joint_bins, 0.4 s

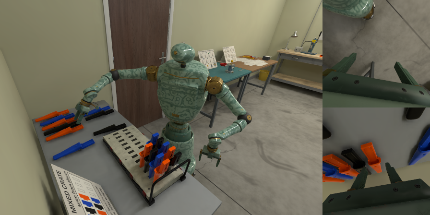R joints 78 76 -75 84 -135 62 -151, 588 -580 847, 51 -25 -83, 47 88 2, 52. L joints 9 55 -32 115 70 -94 68, 339 326 627, 0 0 -100, 0 100 0, 110. Torso joints 230. Base. Camera 1238 289 1515, -81 -31 -49, -39 92 6

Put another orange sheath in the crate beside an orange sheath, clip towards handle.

123 129 127 122 130 114 124 121 128 128 128 128 128 128 128 255 128 128 128 128
